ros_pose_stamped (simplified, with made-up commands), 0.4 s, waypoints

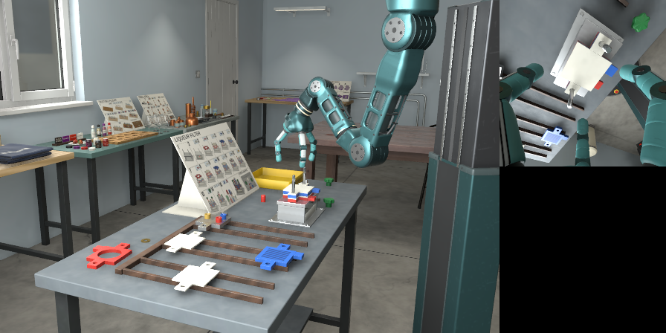R 288 -305 996, -1 1 -100, -88 48 1, 109, tips 0 -65 153, 54 31 153, -53 30 153. Base. Camera 615 1201 1316, -11 -97 -22, -99 11 1
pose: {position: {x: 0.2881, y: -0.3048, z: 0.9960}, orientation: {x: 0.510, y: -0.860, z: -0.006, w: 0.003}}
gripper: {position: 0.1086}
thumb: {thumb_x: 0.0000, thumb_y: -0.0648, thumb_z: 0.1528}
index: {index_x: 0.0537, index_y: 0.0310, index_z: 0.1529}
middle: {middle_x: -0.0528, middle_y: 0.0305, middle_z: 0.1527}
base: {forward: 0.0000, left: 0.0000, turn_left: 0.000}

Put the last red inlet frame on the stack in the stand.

pose: {position: {x: 0.2883, y: -0.3052, z: 0.9961}, orientation: {x: 0.510, y: -0.860, z: -0.006, w: 0.003}}
gripper: {position: 0.1146}
thumb: {thumb_x: 0.0000, thumb_y: -0.0658, thumb_z: 0.1528}
index: {index_x: 0.0567, index_y: 0.0330, index_z: 0.1529}
middle: {middle_x: -0.0568, middle_y: 0.0325, middle_z: 0.1527}
base: {forward: 0.0001, left: 0.0000, turn_left: 0.000}
